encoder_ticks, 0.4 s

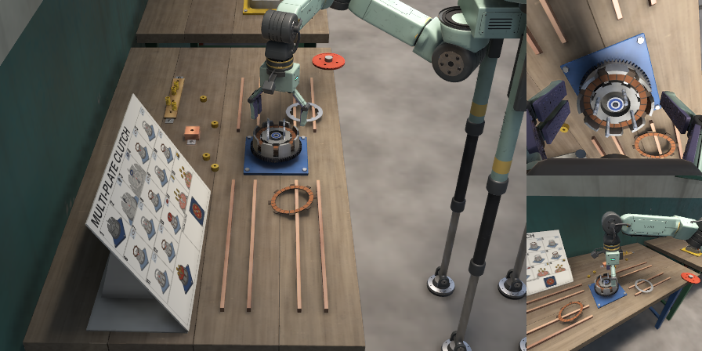R joints 33 109 -82 100 -70 94 0, 687 171 97, 0 0 -100, -93 36 0, 111. Torso joints 583. Base. Camera 689 1672 1052, 2 -80 -60, -100 -2 -1
2420,3285,1119,3184,1251,3123,2051,111,583,0,0,2048

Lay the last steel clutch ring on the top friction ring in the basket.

2637,3249,1171,3356,1247,3128,1929,108,583,0,0,2048
